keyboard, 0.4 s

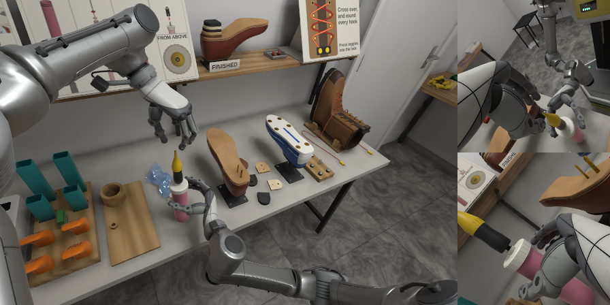R -104 576 449, -92 2 39, 39 0 92, 76, tips 11 5 134, 25 97 135, 7 97 135, -12 97 131. L -110 377 449, -1 100 -2, -98 0 21, 33, tips 15 -26 134, 25 -75 136, 7 -75 135, -11 -43 71. Base. Camera 713, 5 67 74, 100 -7 0

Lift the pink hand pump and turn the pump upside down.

R> f10 x1 L> a4 r4 k1 q7 l1 x6 index 0 0 -1 middle 0 1 0 ring 0 -1 1
